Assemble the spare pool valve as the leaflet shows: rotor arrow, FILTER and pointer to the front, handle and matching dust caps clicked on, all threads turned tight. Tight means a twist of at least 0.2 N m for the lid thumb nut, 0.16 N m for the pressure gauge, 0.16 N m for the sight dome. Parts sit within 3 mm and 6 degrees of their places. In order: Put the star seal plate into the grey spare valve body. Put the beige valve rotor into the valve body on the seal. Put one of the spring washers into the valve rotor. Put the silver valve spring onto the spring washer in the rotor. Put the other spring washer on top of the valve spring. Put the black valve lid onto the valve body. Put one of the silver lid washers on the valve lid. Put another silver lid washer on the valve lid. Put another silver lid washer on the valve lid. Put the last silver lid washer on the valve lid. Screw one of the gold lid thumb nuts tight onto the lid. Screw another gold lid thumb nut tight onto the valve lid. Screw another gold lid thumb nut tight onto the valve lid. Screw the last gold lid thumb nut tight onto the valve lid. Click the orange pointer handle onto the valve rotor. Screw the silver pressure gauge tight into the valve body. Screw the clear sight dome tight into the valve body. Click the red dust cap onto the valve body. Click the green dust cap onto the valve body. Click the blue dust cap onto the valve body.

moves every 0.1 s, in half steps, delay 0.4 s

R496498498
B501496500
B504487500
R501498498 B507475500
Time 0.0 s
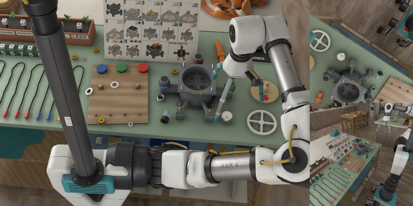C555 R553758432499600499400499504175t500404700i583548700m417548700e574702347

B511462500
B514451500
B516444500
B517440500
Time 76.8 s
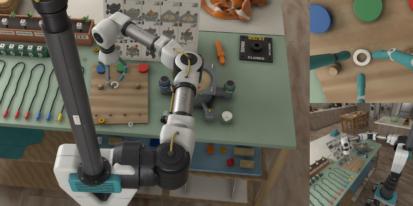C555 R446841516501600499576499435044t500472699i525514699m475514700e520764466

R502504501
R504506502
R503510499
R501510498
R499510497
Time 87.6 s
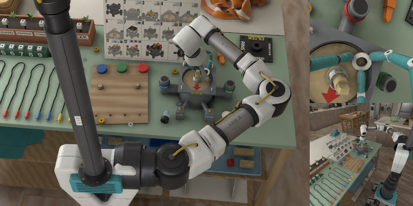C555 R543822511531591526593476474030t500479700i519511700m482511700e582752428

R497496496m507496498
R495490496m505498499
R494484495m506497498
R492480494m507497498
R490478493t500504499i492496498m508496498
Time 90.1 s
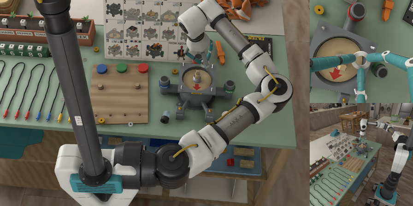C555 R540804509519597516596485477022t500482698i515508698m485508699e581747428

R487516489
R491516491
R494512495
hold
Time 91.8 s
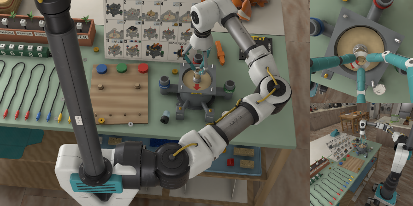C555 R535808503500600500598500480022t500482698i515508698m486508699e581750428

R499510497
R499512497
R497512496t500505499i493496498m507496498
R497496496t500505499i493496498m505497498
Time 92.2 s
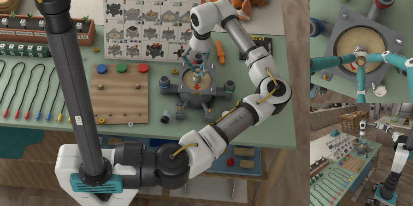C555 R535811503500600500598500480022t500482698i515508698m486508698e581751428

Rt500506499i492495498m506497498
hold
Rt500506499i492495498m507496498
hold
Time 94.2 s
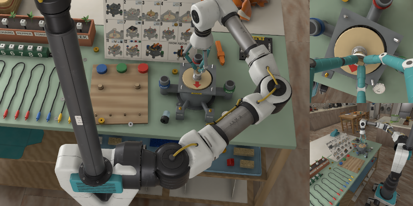C555 R535807504500600500598500480009t500487698i510506697m492504697e581749428

hold
hold
hold
R499496497
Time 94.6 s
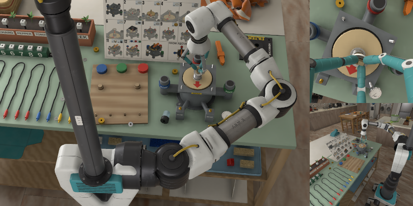C555 R535806503510598518598494479009t500487698i509505697m492504697e585749423

hold
hold
R499496502488500507500i493497497
R502494505478500514500
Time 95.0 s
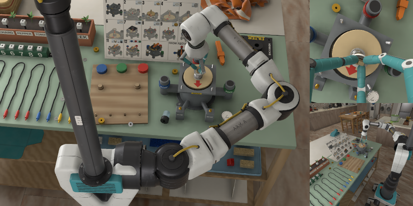C555 R535806503512597522597492479008t500487698i509505697m492504697e585749422

R505494509468500520500
R506496510464500523500
R507496508464500523500
R506496510464500523500
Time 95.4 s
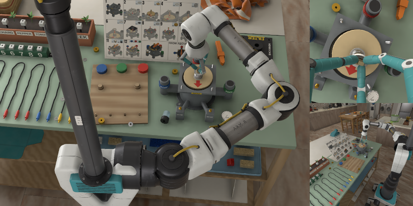C555 R535806503509598517598494479008t500487698i509505697m492504697e585749423

R505496509465500521500i493498498
R505496509468500520500m508496496
R503496504477500515500
hold
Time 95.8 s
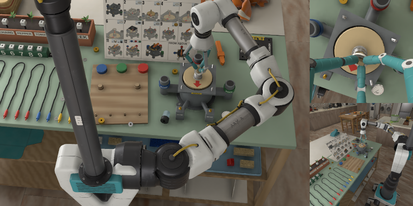C555 R536806504496600496598503479008t500487698i508505697m492504697e581750429

Ri493497498
hold
R496496498
hold
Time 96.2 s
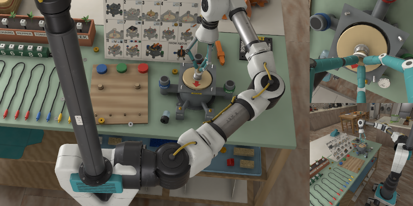C555 R536806504486597481597509478008t500488697i508506697m492504697e576751435

hold
R494496495512500493500m509496496
R491494491525500485500
R487492485534500481500t499504498
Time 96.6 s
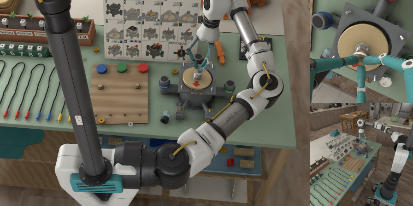C555 R536806504486597481597510478008t500488697i508506697m492504697e576751435

R486490484536500482500t499504498
R488492488527500486500t499504499
Rt499504499
Rt499504499
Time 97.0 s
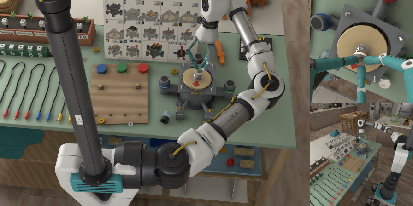C555 R536806504491599489598507479008t500488697i508506697m492504697e579750431

Rt499504499
Rt499504499
hold
R498496499494500504500t499504498i493496497
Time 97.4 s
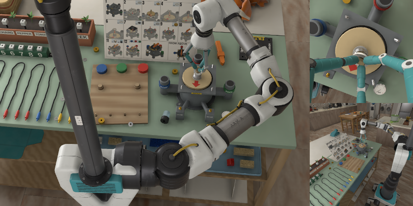C555 R535806503498600503598502480008t500488697i508506698m492504697e582750427

R501496503482500509500t499504498e487500518
R503496508473500514500t499504498m509497496
R505496509468500516500t499504499
R501494507473500514500t499504499
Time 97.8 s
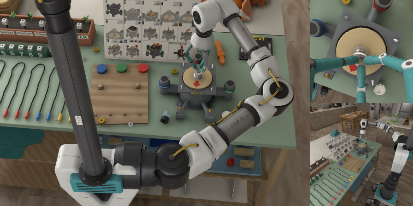C555 R535806503498600503598502480008t500488697i508506698m492504697e582750427

R499494502482500509500t499504499
Rt499504499
Rt499504499i493497498
Rt499504499
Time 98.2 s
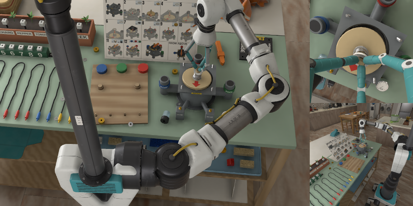C555 R535805504491599489598507479008t500488697i509506697m493504697e578750433

Rt499504499
Rt499504499m509497497
R496498494t499504498
R497502492t499504498i493497497
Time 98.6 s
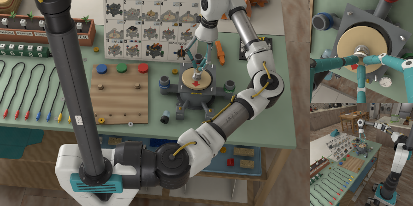C555 R535805504488598483597508479008t500488697i509506698m493504697e577750434

R497506492t499503499m510496496
R496508494t499503499
R497510496t499503499
R499496497t499504499i492498498
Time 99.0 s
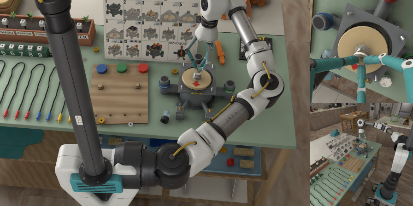C555 R535805504488598483597508479008t500488697i509506698m493505697e577750434

Rt499504499m508497497
Rt499504499
Rt499504499
Rt499504499
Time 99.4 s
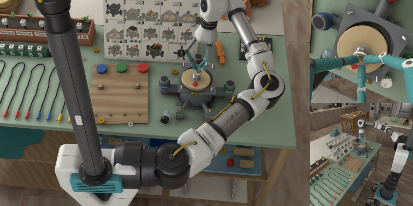C555 R535806503488598484597508479007t500488697i510505697m494504696e577751434

R497496496t499504499i491499497
Rt499504499
R497494496t499504499
R497492496t499504499
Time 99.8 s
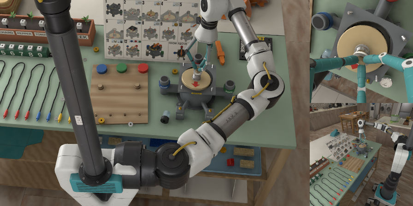C555 R535806503488598483597508479008t500488697i510505698m494504697e577751434

R497490496t499504499
R497492496
hold
Rt499503498
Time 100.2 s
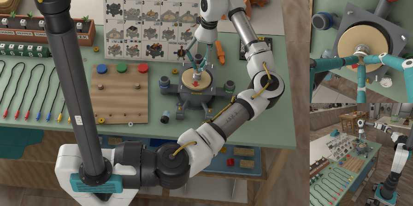C555 R535806503488598483597508479008t500488697i509506697m494504697e577750434

Rt499503498
Rt499503499
Rt499503499
R496494498504498497500t499503499
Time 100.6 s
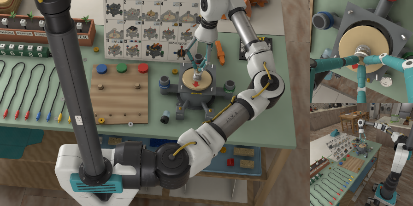C555 R535805503488598483597508479008t500488698i509506697m493504697e577750434

R495492497506494496500t499503499
R495492497512490495500t499503499
R495490497512488493500t499503499
R495490497512488493500t499503499
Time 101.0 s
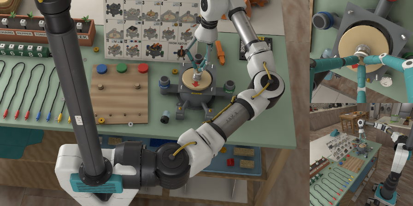C555 R535805503488598483597508479008t500488697i509506697m493504697e577750434

R495490497512490493500t499503499
Rt499503499
Rt499503499
Rt499503499
